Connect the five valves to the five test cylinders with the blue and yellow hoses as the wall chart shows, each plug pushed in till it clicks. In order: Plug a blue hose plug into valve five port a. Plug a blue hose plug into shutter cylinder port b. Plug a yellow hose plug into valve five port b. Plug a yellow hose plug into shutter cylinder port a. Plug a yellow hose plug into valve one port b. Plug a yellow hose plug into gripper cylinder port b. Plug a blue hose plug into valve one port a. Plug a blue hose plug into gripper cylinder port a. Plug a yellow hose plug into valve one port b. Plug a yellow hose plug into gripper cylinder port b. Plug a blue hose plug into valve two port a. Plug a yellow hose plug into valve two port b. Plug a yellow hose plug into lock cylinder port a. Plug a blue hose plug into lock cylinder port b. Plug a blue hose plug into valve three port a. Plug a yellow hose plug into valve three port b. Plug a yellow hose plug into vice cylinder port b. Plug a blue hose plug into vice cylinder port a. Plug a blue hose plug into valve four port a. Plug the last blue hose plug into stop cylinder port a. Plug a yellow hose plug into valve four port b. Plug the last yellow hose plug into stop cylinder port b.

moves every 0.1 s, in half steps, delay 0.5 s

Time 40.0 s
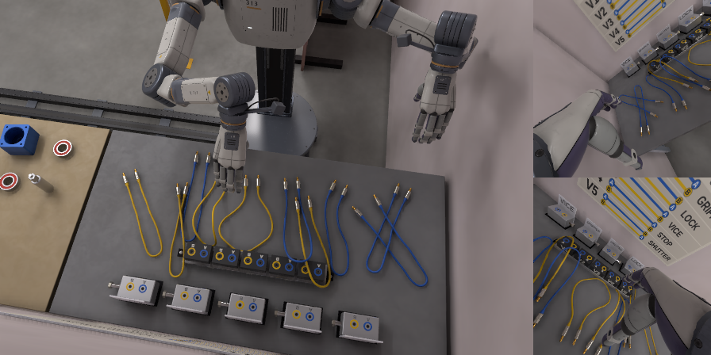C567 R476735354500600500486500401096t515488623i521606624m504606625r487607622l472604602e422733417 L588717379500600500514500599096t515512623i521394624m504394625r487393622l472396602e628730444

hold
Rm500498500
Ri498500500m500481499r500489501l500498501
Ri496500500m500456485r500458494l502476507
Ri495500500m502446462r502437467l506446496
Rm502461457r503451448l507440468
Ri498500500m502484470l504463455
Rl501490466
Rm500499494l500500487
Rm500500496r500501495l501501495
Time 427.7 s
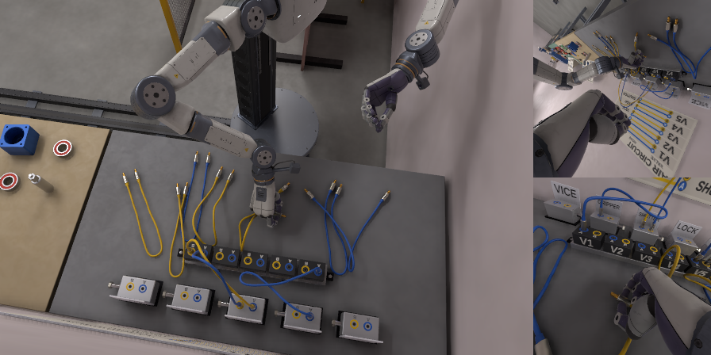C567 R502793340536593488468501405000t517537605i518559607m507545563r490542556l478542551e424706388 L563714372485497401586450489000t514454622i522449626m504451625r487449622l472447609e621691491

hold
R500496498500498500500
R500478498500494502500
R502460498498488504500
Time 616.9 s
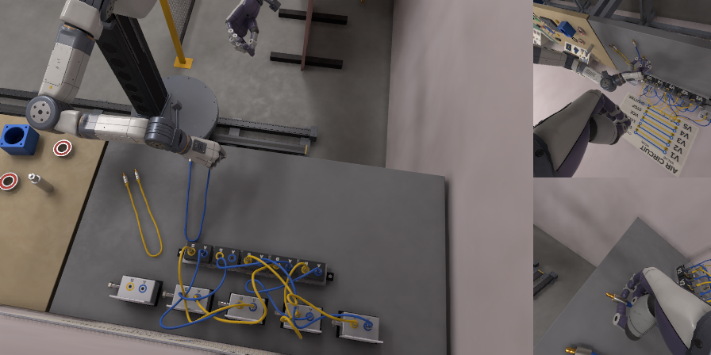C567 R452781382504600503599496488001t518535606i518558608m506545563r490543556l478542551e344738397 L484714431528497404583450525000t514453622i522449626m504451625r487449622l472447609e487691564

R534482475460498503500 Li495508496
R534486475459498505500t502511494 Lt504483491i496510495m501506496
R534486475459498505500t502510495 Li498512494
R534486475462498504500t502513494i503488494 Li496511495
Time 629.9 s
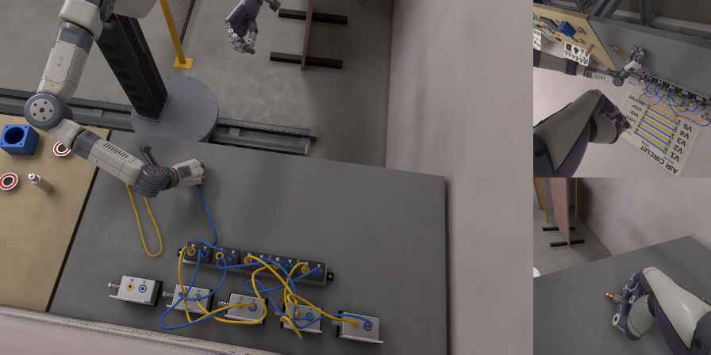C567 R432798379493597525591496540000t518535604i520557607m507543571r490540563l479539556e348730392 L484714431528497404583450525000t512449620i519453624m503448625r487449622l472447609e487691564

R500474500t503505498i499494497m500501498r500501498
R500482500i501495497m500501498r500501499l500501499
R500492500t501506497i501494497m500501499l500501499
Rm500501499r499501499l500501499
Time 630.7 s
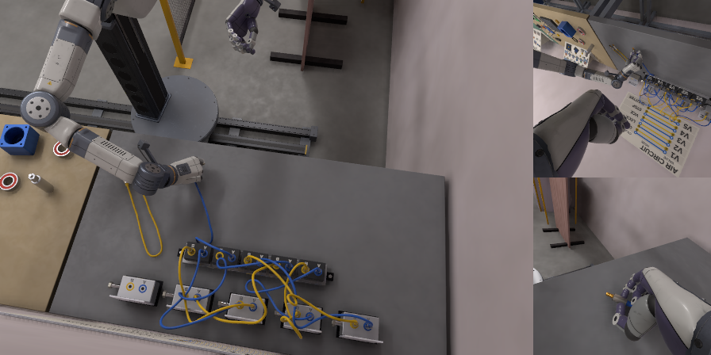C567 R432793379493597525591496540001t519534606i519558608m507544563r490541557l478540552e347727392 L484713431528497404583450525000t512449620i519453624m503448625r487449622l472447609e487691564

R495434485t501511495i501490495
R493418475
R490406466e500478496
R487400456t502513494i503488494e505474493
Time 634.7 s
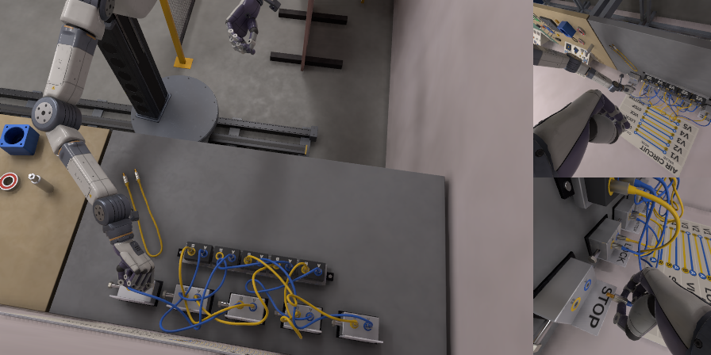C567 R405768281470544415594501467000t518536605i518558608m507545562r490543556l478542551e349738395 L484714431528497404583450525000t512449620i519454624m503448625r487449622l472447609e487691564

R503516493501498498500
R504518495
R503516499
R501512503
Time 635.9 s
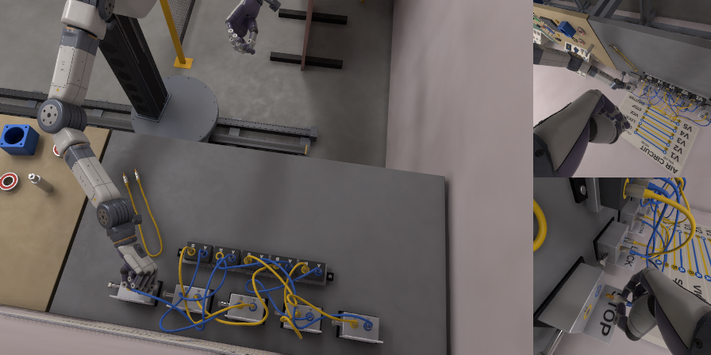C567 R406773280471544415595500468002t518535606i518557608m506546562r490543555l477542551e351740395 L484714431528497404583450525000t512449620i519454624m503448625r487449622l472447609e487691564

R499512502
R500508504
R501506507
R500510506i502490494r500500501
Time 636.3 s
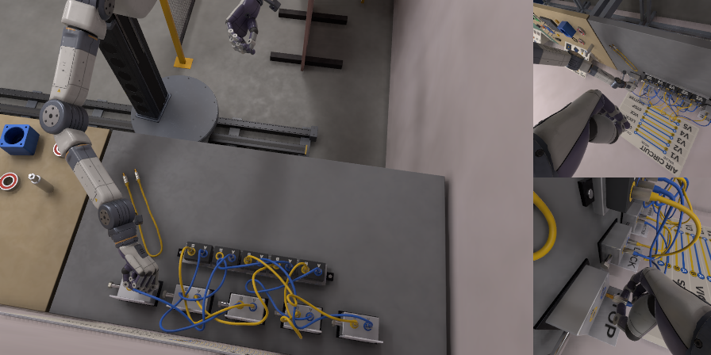C567 R406775280471544415595500468001t518535606i518557608m506546562r490543555l477542551e352742396 L484714431528497404583450525000t512449620i519454624m503448625r487449622l472447609e487691564

R500514504t501512494i503487493
R499518504t501515493i503485491
R497520503t502517491i504483489
R497520503t503518489i504481487
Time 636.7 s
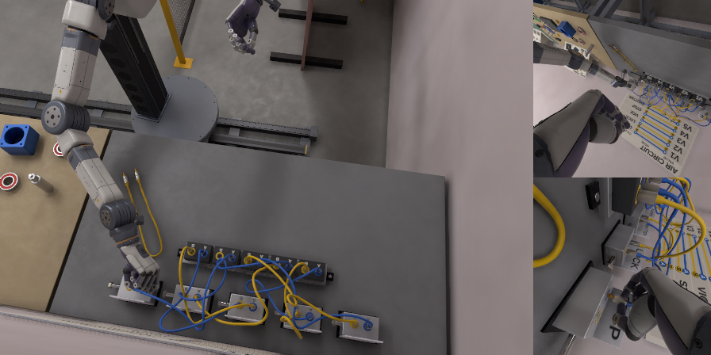C567 R406777281471544415595500468001t518535606i518557608m506546562r490543555l477542551e352743396 L484714431528497404583450525000t512449620i519454624m503448625r487449622l472447609e487691564

R495526502t504520488i505479486
R496528500
R496530500
R496532500
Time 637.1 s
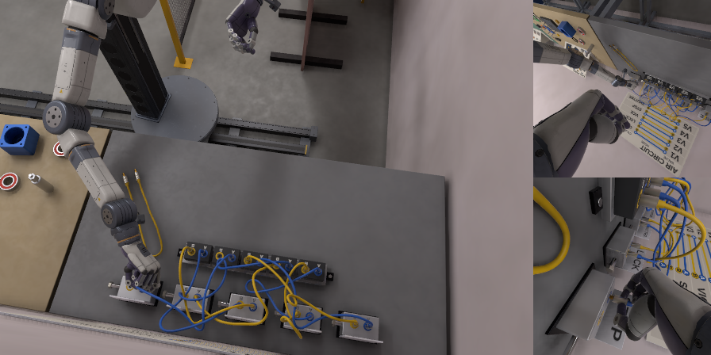C567 R406779282471544415595499468001t517535605i518558608m506546562r490543556l477542551e352745397 L484714431528497404583450525000t512449620i519454624m503448625r487449622l472447609e487691564

R496532500
R493532501
hold
hold
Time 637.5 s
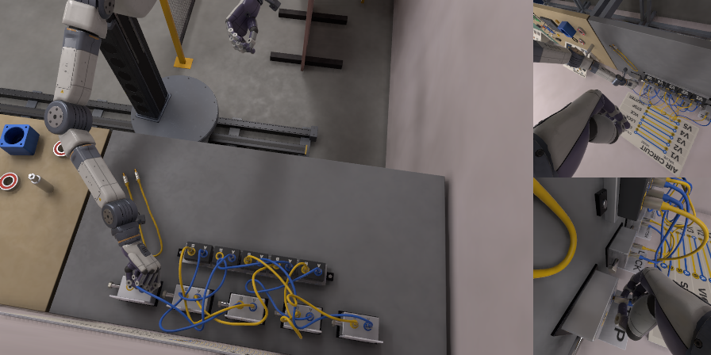C567 R406780282471543415595499468000t516536605i518558608m506546562r490543556l477542551e353746398 L484713432528496404583450526000t512449620i519454624m503448625r487449622l472447609e487691564

hold
R497516501
R500502500t505518490i504480487m500499500l501499500
R500502500t504512493i503486490m500499503r500499502l501499501
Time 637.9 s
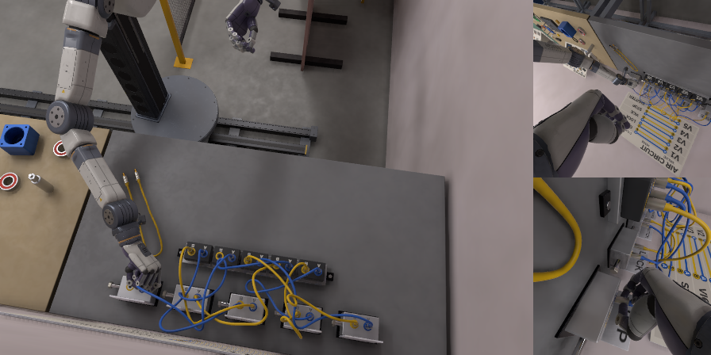C567 R406781282472543414595498468000t515537605i518558609m506546562r490543556l477542551e353747398 L484713432528496404583450526000t512449620i519454624m503448625r487449622l472447609e487691564

R500502500t503502498i501497496m500499506r500499504l501498503
Rt502494503i499506499m500498508r500496507l501498507
Rt502493501i499506499m500499508r500498507l500498505
Rt501493502i499506500m500500506r500499505l500499504
Rt500497500i499503500r500501503l500500504
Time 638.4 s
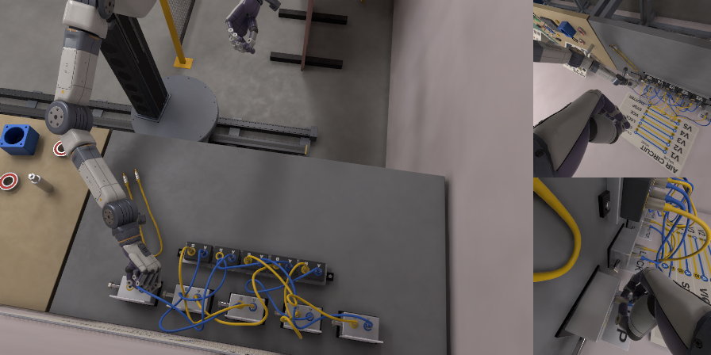C567 R406781282471544415595499467000t515536605i518558609m506545562r490543556l478542551e352746398 L484714432528497404583450525000t512449620i519454624m503448625r487449622l472447609e487691564

Ri499500500r500500502l501500504
R501498503t499494499i499506500l501500504
R505492515t498485504i498517506r500500501
R508484533t498482513i497524517
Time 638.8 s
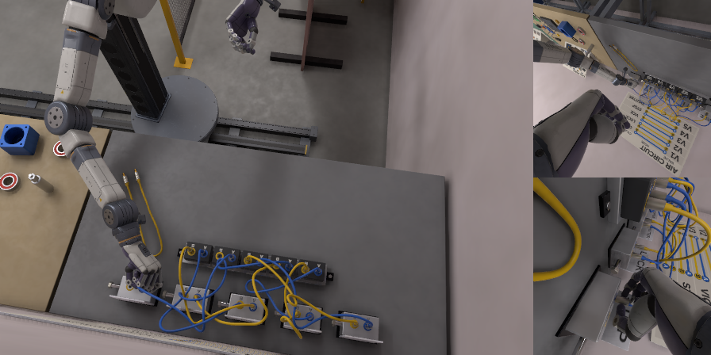C567 R406781282471544415595500467006t518531607i518563607m507543571r490540563l479539557e352746398 L484714431528497404583450525000t512449620i519454624m503448625r487449622l472447609e487691564

R507474557t498477517i498524516l500500499
R504466575t501483512i500514508
R496462591t501489504l500500498
R488460601t500496500
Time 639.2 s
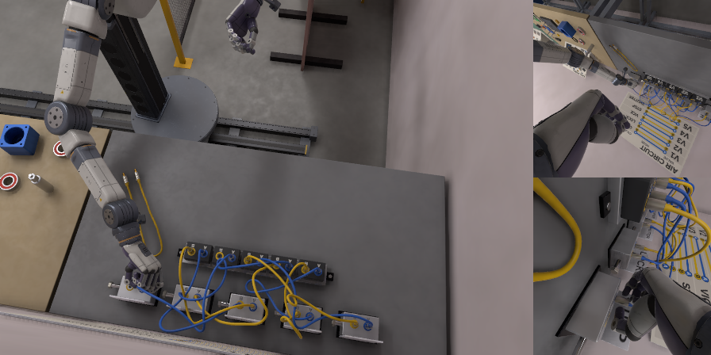C567 R406781283471544415595500468013t518527607i517567608m507544574r490540566l479539561e352746398 L484714431528497404583450525000t512449620i519454624m503448625r487449622l472447609e487691564

R480462604504500500500
R477466601509498499500
R477474590521492502500t499500500
R480480576532488502500
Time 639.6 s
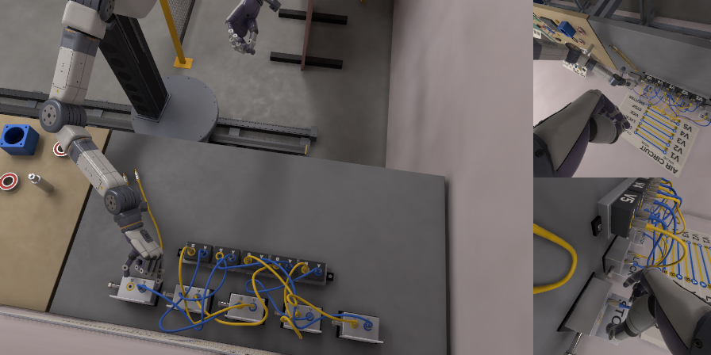C567 R408776293471544415595500468054t516501624i514596625m507544574r490540567l479539561e345750402 L484714431527497404583450525000t512449620i519454624m503448625r487449622l472447609e487691564

R485482563539486500500
R487486555539484500500
R488486551539484500500
R489488549539484500500
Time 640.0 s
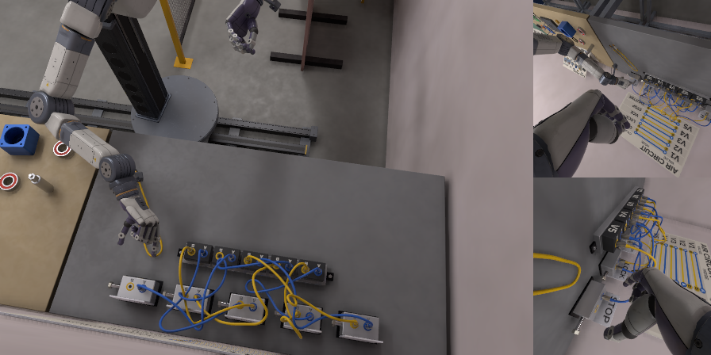C567 R404768314472546416595500468058t516497624i515597625m507544574r490540567l479539560e332753412 L484714431527497404583450525000t512449620i519454624m503448625r487449622l472447609e487691564

R489488548539484500500e493484495
R489488543539484500500e509504495
R490488541539484499500e514506493
R488486540541486499500t500506500i500494500e512496487
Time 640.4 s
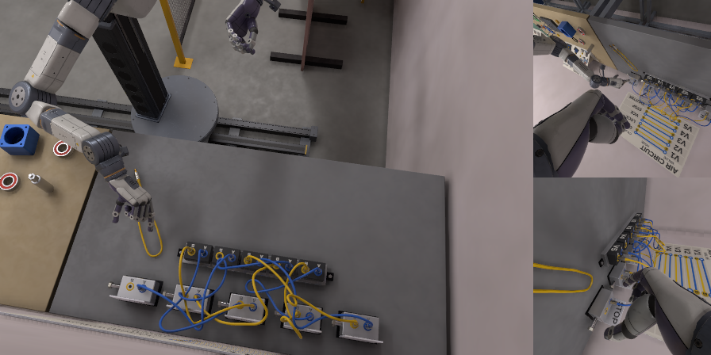C567 R401765327478562425597506477058t515497624i515597625m507544574r490540567l479539560e322745414 L484714431527497404583450525000t512449620i519454624m503448625r487449622l472447609e487691564

R488486540540484501500t500510496i500488492e509486484
R489486539539484500500t500513488i500489490e509484482
R489488539539486500500t501512483i501489483
R488492540539486500500t501510487i501490489
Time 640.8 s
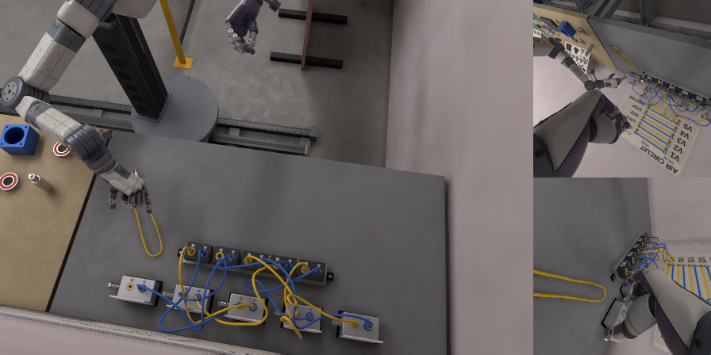C567 R398763339486581443599512492058t515497624i515597625m507544574r490540567l479539560e320743414 L484714431527497404583450525000t512449620i519454624m503448625r487449622l472447609e487691564

R487506538539484500500t501512493i501490494
R488518534539484500500t501510498i502490499
R490532530539484500500t501510499i501495499
R492542525539486500500i501495500
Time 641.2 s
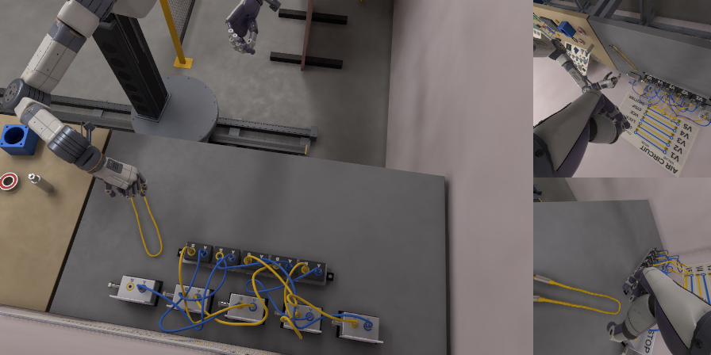C567 R396761348491594466599512506041t515508620i515584619m507544574r490540567l479539560e322741411 L484714431528497404583450525000t512449620i519454624m503448625r487449622l472447609e487691564

R493550519539486500500t499496499i500498499r500500499l500500499
R493558517539486500500t500500499i501492498m500500498r500500497l500500498
R493564517536484502500t501500500i500498500m499500500r499500500l500500499
R493568517532486500500t501502501i500500501m500500501r500500501l500500501e522496483
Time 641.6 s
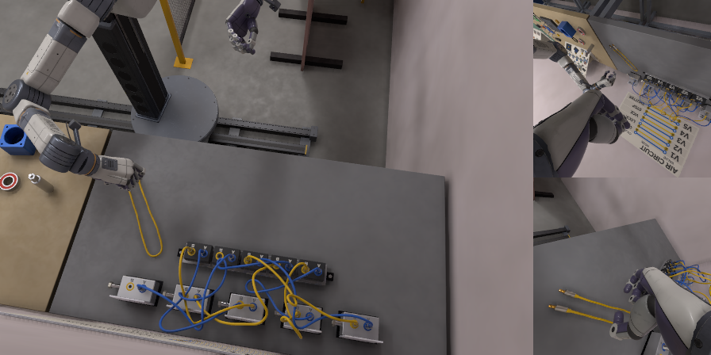C567 R394762357493599491598509520020t517523607i517571608m507544574r490540567l479539560e324739409 L484714431528497404583450525000t512449620i519454624m503448625r487449622l472447609e487691564

R495566517522490500500t500501500i500500501m500500501r500500501l500500501e511502494
R494560519t500501500i500501500
R496546516502500501500t500501500
R496532511
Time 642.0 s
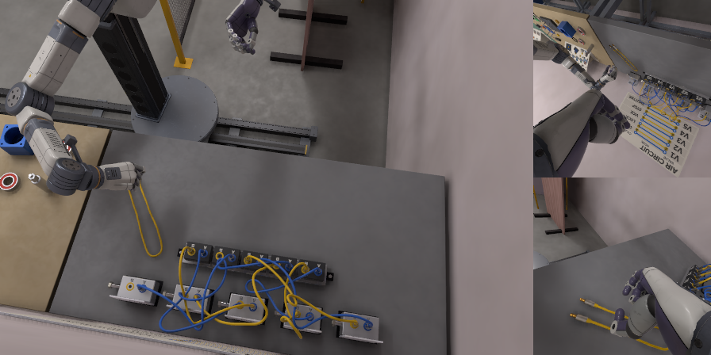C567 R392772362493598518595502532015t517525606i518565607m507544574r490540565l479539559e327739406 L484714431528497404583450525000t512449620i519454624m503448625r487449622l472447609e487691564

R498518506
hold
hold
hold
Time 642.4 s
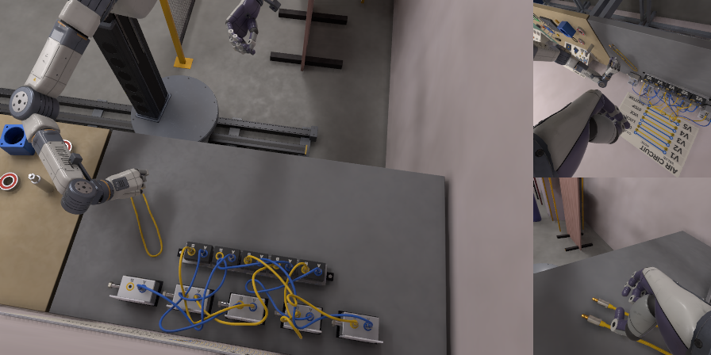C567 R391785366490594533592496538011t517528606i518564608m506544574r490540566l479539560e329740405 L484714431528497404583450525000t512449620i519454624m503448625r487449622l472447609e487691564

R504512510497500503500t500501500
R507524520494500509500
R506534524496500511500
R503536520496500511500
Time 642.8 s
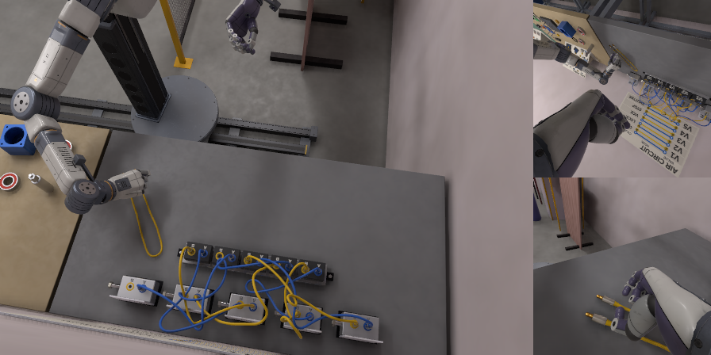C567 R390789368490594533592496538011t518528606i518565607m506544574r490540566l479539560e329742406 L484714431528497404583450525000t512449620i519454624m503448625r487449622l472447609e487691564

R498532514
R496522509
hold
R497506501
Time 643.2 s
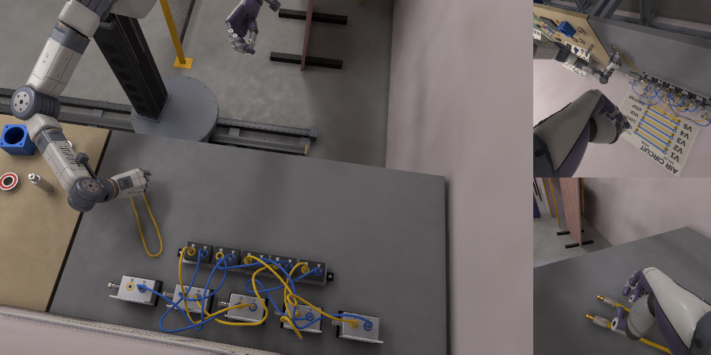C567 R391791369489594531593498538011t518528606i518565607m506544574r490540566l479539560e328743407 L484714431528497404583450525000t512449620i519454624m503448625r487449622l472447609e487691564

Ri499500502
Rt500504500i500497502
hold
Rt500504500i500496501
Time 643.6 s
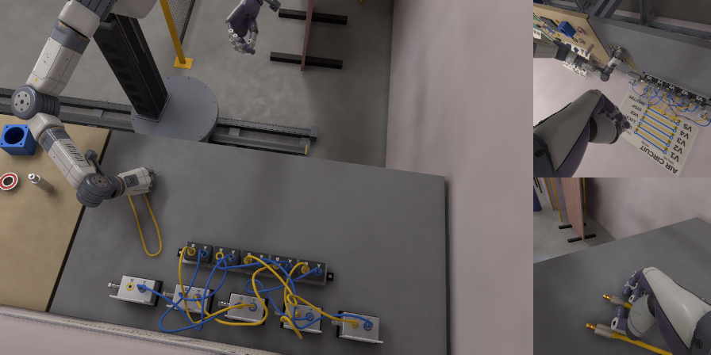C567 R391798373483594529592505538010t518529606i518565607m506544574r490540566l479539560e327744409 L484714431528497404583450525000t512449620i519454624m503448625r487449622l472447609e487691564

Ri500496501
Rt500502500i500496501
R498504499t500498500i500501501
R498500499t501503497i501496498m500500499r500500499l500500499
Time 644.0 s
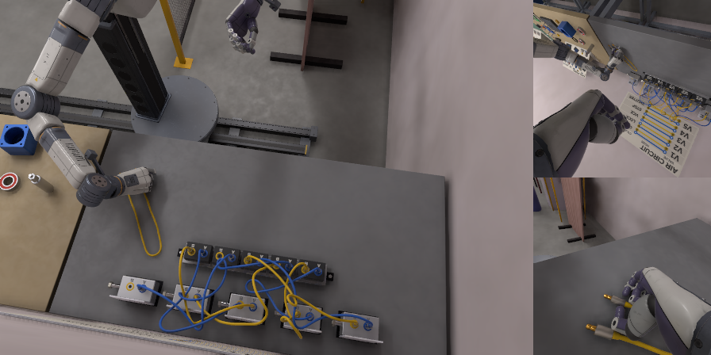C567 R391797373484594529592504538009t518530606i518564607m506544574r490540566l479539560e327744409 L484714432528497404583450525000t512449620i519454624m503448625r487449622l472447609e487691564

R498494499t501510494i502491495m500500497r500500497l501500497
R498484499t501514493i502487493
R500474500t500508497i501492496m500500497r500500497l501501497e494486498
R499476502t500505499i501495499m500500497r500500497l501500497
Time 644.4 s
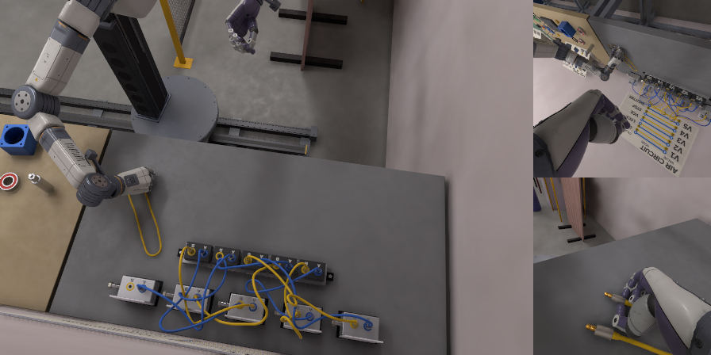C567 R391797373484594529592504538003t518533607i518560607m506544574r490540566l479539560e327744409 L484714432528497404583450525000t512449620i519454624m503448625r487449622l472447609e487691564

Ri501495498m500500497r500500497l500500498
R500498500m500500497r500500497l500500498
Rt501506497i501493497m500500497r500500497l500500498
hold
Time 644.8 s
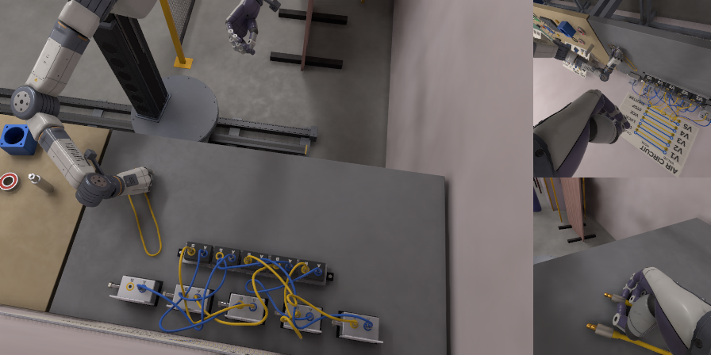C567 R391796373483594529592505538001t518535605i518558606m506544572r490540563l479539557e327744409 L484714431528497404583450525000t512449620i519454624m503448625r487449622l472447609e487691564

Rm500500497r500501498l500501498
R500496500t501508496i502492496
R503480497t501510495i502490495m500501498
R510458496498500499500m500501498r499501499l500501499
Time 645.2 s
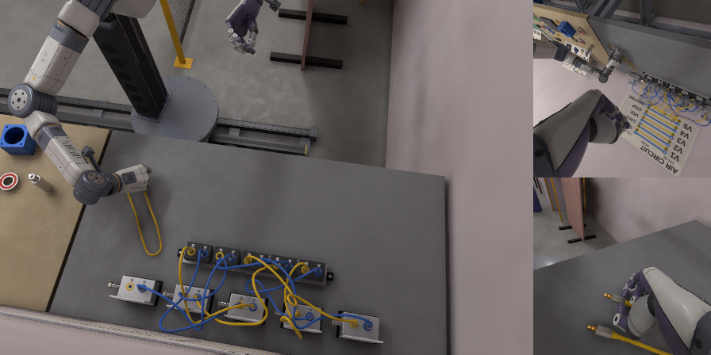C567 R391793373483594529592505538001t517535606i518558607m506544568r490540560l479539554e326742409 L484714431528497404583450525000t512449620i519454624m503448625r487449622l472447609e487691564

R525438491487500495500
R538430485476498490500r499501499l500501499
R549432479468498487500
R557442477465498484500
